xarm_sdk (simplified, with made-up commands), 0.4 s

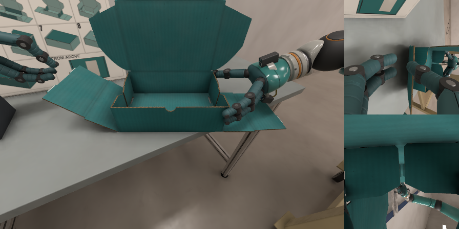R 465 -106 55, -3 91 -40, -100 -2 1, 126, tips 0 -84 139, 12 85 139, -12 88 138. L 494 295 105, 34 -71 -61, 0 -65 76, 14, tips 0 16 145, 12 -15 147, -12 -14 146. Base. Head 0 44. Camera 190 0 246, 72 0 -70, 0 -100 0
right.set_servo_cartesian([464.8, -106.4, 54.9, 178.7, 66.2, -89.8])
right.set_gripper_position(850)
right.move_thumb(0.0, -83.8, 139.4)
right.move_index(11.5, 85.2, 139.2)
right.move_middle(-11.5, 87.6, 137.9)
left.set_servo_cartesian([494.2, 294.8, 105.5, 128.7, -13.1, 15.4])
left.set_gripper_position(93)
left.move_thumb(0.0, 16.2, 145.3)
left.move_index(11.5, -15.0, 146.5)
left.move_middle(-11.5, -14.5, 146.3)
base.move(0.0, 0.0, 0.0)
head.move(0.1, 44.1)

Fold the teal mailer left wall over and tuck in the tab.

right.set_servo_cartesian([464.8, -106.5, 53.9, 178.3, 66.2, -90.2])
right.move_thumb(0.0, -86.3, 138.4)
right.move_index(11.5, 82.7, 140.5)
right.move_middle(-11.5, 88.0, 138.4)
left.set_servo_cartesian([495.1, 294.8, 103.2, 128.7, -13.1, 15.4])
left.set_gripper_position(119)
left.move_thumb(0.0, 19.2, 145.3)
left.move_index(11.5, -18.0, 146.5)
left.move_middle(-11.5, -17.4, 146.3)
base.move(0.2, 0.0, 0.0)
head.move(0.0, 44.0)
